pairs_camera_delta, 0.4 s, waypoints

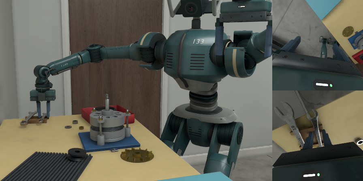R -443 117 1427, -1 99 16, 99 -1 14, 29. L 266 -98 743, -1 99 17, -78 -11 61, 110. Base. Camera 381, 1 -99 -17

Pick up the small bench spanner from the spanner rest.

R: position x=+0 y=+5 z=+0 rotation rx=-0.1 ry=+0.5 rz=+0.1 grip=-29 | L: position x=+0 y=+0 z=+0 | base forward=+0 left=+0 turn_left=+0.0
